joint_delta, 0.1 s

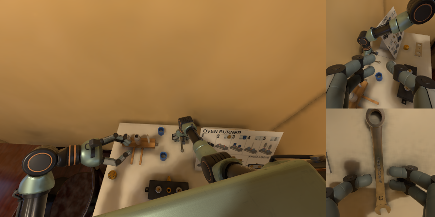R joints 17 -1 51 -1 -68 -76, 473 -229 -1, 0 0 -100, 22 97 0, 24, tips 0 -21 129, 12 20 130, -12 20 130. L joints -15 21 137 77 -84 29, 330 73 401, 11 -88 -47, -99 -7 -11, 18, tips 0 18 145, 12 -17 146, -12 -17 146. Torso joints 930. Base. Head -13 53. Camera 124 -16 884, 58 -14 -80, -23 -97 0

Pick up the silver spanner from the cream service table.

R500500498500501500494t500505500i500496500m500496500 L501499499500499500499t500500500i500500500m500501500 B500500500 E501501
